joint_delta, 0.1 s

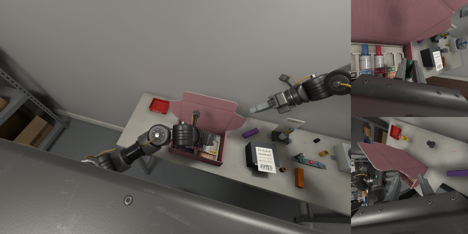R joints 86 40 -109 80 -42 36 -77, 564 -205 257, -10 67 -73, 56 -57 -60, 46. L joints 14 8 -44 107 -32 -59 72, 452 -58 156, 47 -54 -69, -33 -84 44, 18. Torso joints 913. Base. Head 15 58. Camera 116 19 795, 52 14 -84, 26 -97 0

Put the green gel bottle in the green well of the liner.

R463455480416577470388500 L593452412346609383480482 B500500500 E500500
